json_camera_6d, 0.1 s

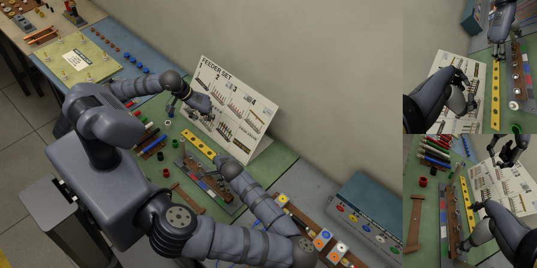R 67 155 1273, 0 60 80, -15 -79 59, 96, tips 15 -12 123, 24 106 124, 7 106 125, -10 40 66, -21 39 59. L -1 -57 1306, 2 50 86, -98 -16 12, 9, tips 17 -30 106, 18 -64 108, 6 -43 74, -10 -40 66, -22 -39 59. Base. Camera 2027, 0 -60 -80
{"right": {"position": [0.067, 0.155, 1.273], "rotation": [-0.988, 0.124, -0.089, -0.153, -0.792, 0.591], "gripper": 0.096, "thumb": [0.015, -0.012, 0.123], "index": [0.024, 0.106, 0.124], "middle": [0.007, 0.106, 0.125], "ring": [-0.010, 0.040, 0.066], "little": [-0.021, 0.039, 0.059]}, "left": {"position": [-0.001, -0.057, 1.306], "rotation": [-0.197, 0.849, -0.490, -0.980, -0.160, 0.117], "gripper": 0.009, "thumb": [0.017, -0.030, 0.106], "index": [0.018, -0.064, 0.108], "middle": [0.006, -0.043, 0.074], "ring": [-0.010, -0.040, 0.066], "little": [-0.022, -0.039, 0.059]}, "base": [0.000, 0.000, 0.000]}

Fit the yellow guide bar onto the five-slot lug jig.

{"right": {"position": [0.066, 0.144, 1.279], "rotation": [-0.995, 0.079, -0.055, -0.097, -0.798, 0.596], "gripper": 0.085, "thumb": [0.015, -0.003, 0.124], "index": [0.024, 0.092, 0.125], "middle": [0.007, 0.095, 0.125], "ring": [-0.010, 0.040, 0.066], "little": [-0.021, 0.039, 0.059]}, "left": {"position": [-0.009, -0.067, 1.305], "rotation": [-0.197, 0.849, -0.490, -0.980, -0.160, 0.117], "gripper": 0.010, "thumb": [0.017, -0.030, 0.106], "index": [0.018, -0.065, 0.107], "middle": [0.006, -0.044, 0.074], "ring": [-0.010, -0.040, 0.066], "little": [-0.021, -0.039, 0.059]}, "base": [0.000, 0.000, 0.000]}
